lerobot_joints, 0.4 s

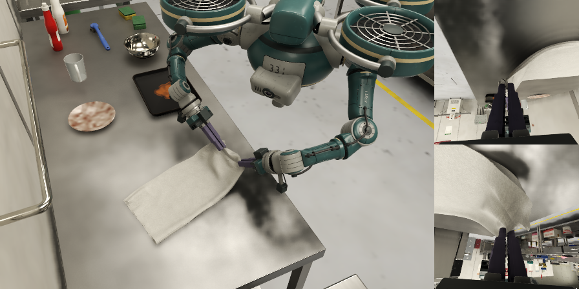R joints -29 59 1 125 93 -51 -61, 237 -151 79, 23 73 -64, -95 31 1, 3. L joints 51 19 -67 76 101 -72 -77, 283 -56 80, -36 -67 -64, 88 -47 0, 4. Torso joints 630. Camera 1094 150 977, -67 -24 -70, -35 93 1
{"right_j1.pos": -28.6, "right_j2.pos": 58.8, "right_j3.pos": 1.1, "right_j4.pos": 124.5, "right_j5.pos": 93.0, "right_j6.pos": -50.9, "right_j7.pos": -61.4, "right_grip.pos": 4, "left_j1.pos": 51.0, "left_j2.pos": 18.7, "left_j3.pos": -67.0, "left_j4.pos": 75.7, "left_j5.pos": 100.8, "left_j6.pos": -72.4, "left_j7.pos": -77.0, "left_grip.pos": 5, "t1.pos": 629.9}

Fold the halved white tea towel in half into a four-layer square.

{"right_j1.pos": -21.3, "right_j2.pos": 52.7, "right_j3.pos": -10.1, "right_j4.pos": 120.2, "right_j5.pos": 85.1, "right_j6.pos": -49.6, "right_j7.pos": -61.1, "right_grip.pos": 6, "left_j1.pos": 48.8, "left_j2.pos": 20.0, "left_j3.pos": -68.8, "left_j4.pos": 69.6, "left_j5.pos": 103.1, "left_j6.pos": -71.3, "left_j7.pos": -86.0, "left_grip.pos": 7, "t1.pos": 629.5}
